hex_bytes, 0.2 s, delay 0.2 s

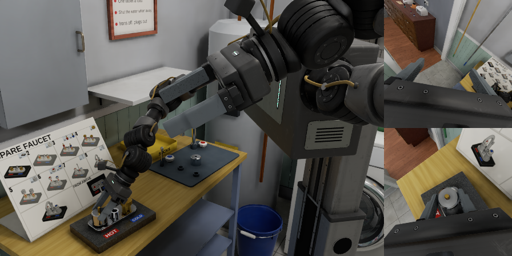R -281 678 945, -56 76 -34, -51 0 86, 48. L -24 151 445, -87 48 -9, -12 -4 99, 110. Base. Camera 758, 1 37 93, 100 -2 0

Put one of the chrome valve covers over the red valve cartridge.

800800800800800800A78800800800800800800000800800800
